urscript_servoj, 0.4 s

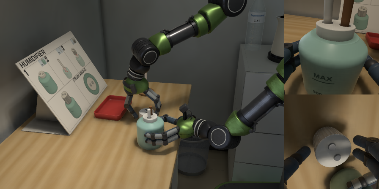R joints -26 22 51 -16 -54 -140, 531 -7 41, -28 4 -96, -95 13 28, 67, tips 0 -43 145, 12 42 147, -12 41 147. L joints -5 -2 41 134 -56 -59, 508 123 55, 99 -4 -11, -4 -100 0, 82, tips 0 51 145, 12 -48 146, -12 -49 146. Torso joints 753. Base. Camera 475 941 589, 6 -89 -44, -100 -5 -4
servoj([-0.4474, 0.3862, 0.8892, -0.2713, -0.9415, -2.4378]) # right
rq_move(120) # right
set_thumb([0.000, -0.043, 0.145]) # right
set_index([0.012, 0.042, 0.147]) # right
set_middle([-0.012, 0.041, 0.147]) # right
servoj([-0.0921, -0.0367, 0.7108, 2.3335, -0.9783, -1.0342]) # left
rq_move(89) # left
set_thumb([0.000, 0.051, 0.145]) # left
set_index([0.012, -0.048, 0.146]) # left
set_middle([-0.012, -0.049, 0.146]) # left
set_torso([0.753])
set_base([0.000, 0.000, 0.0000])

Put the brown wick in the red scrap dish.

servoj([-0.4485, 0.3418, 1.0604, -0.2505, -1.0646, -2.4761]) # right
rq_move(119) # right
set_thumb([0.000, -0.042, 0.145]) # right
servoj([-0.0920, -0.0374, 0.7118, 2.3331, -0.9779, -1.0341]) # left
rq_move(119) # left
set_thumb([0.000, 0.024, 0.142]) # left
set_index([0.012, -0.027, 0.144]) # left
set_middle([-0.012, -0.027, 0.144]) # left
set_base([0.000, 0.000, -0.0001])
